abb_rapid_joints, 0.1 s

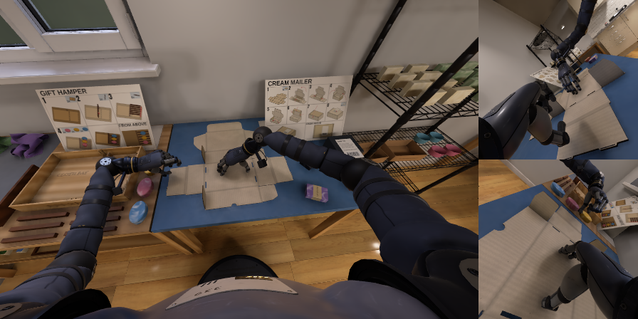R joints 56 27 -73 80 88 -58 -50, 518 -21 14, 2 1 -100, -3 100 1, 96, tips 15 -10 122, 21 106 124, 2 115 124, -13 107 122, -28 104 102. L joints 19 31 -4 76 105 -82 -87, 521 222 62, 19 -59 -78, -12 78 -62, 29, tips 16 -17 107, 16 -78 108, 6 -44 74, -10 -40 66, -22 -39 60. Torso joints 664. Base. Head -5 52. Camera 120 -6 609, 62 -5 -79, -9 -100 0
T_ROB_R: MoveAbsJ [56.4,26.5,-73.5,80.3,88.1,-57.6,-50.3], vmax, fine, tool0;
T_ROB_R: g_MoveTo 96.0;
T_ROB_R: Set_thumb [15.0,-10.2,122.0];
T_ROB_R: Set_index [21.1,105.8,124.2];
T_ROB_R: Set_middle [2.4,115.3,124.1];
T_ROB_R: Set_ring [-12.5,106.8,121.6];
T_ROB_R: Set_little [-28.2,104.4,102.2];
T_ROB_L: MoveAbsJ [18.7,30.9,-4.5,76.0,105.2,-81.7,-87.1], vmax, fine, tool0;
T_ROB_L: g_MoveTo 29.1;
T_ROB_L: Set_thumb [16.5,-16.7,106.6];
T_ROB_L: Set_index [16.3,-77.7,107.6];
T_ROB_L: Set_middle [6.4,-43.8,74.2];
T_ROB_L: Set_ring [-10.1,-40.2,65.8];
T_ROB_L: Set_little [-21.6,-39.3,59.7];
Set_torso [664.4];
Set_base [0.0,0.0,0.0];
Set_head [-5.0,52.1];

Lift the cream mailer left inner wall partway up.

T_ROB_R: MoveAbsJ [54.9,25.8,-73.9,77.7,88.7,-57.1,-52.6], vmax, fine, tool0;
T_ROB_R: Set_thumb [16.1,-8.3,122.9];
T_ROB_R: Set_index [21.1,105.6,124.3];
T_ROB_R: Set_middle [1.6,118.9,123.9];
T_ROB_R: Set_ring [-12.6,106.7,121.6];
T_ROB_R: Set_little [-28.2,104.3,102.2];
T_ROB_L: MoveAbsJ [19.4,30.7,-4.7,75.2,105.0,-81.8,-87.2], vmax, fine, tool0;
T_ROB_L: Set_thumb [16.6,-17.0,106.3];
T_ROB_L: Set_index [16.3,-77.8,107.6];
T_ROB_L: Set_middle [6.4,-43.8,74.3];
T_ROB_L: Set_little [-21.3,-39.3,59.7];
Set_torso [663.2];
